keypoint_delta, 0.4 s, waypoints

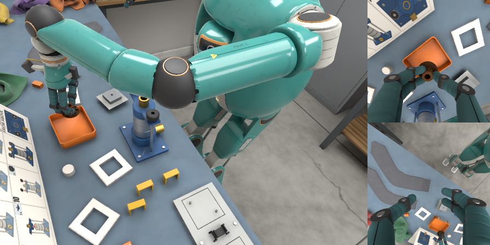R -161 377 831, 0 100 0, 92 0 -40, 50, tips 0 -34 145, 12 33 146, -12 33 147. L -248 527 493, 0 100 0, 10 0 99, 12, tips 0 15 145, 12 -14 146, -12 -14 146. Base. Camera 629, 9 75 66, 99 -12 0

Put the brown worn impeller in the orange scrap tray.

R500500500504500498495500502t500500500i500500500m500500500 L500512500499500488501500511t500486494i500512495m500511496 B500500500
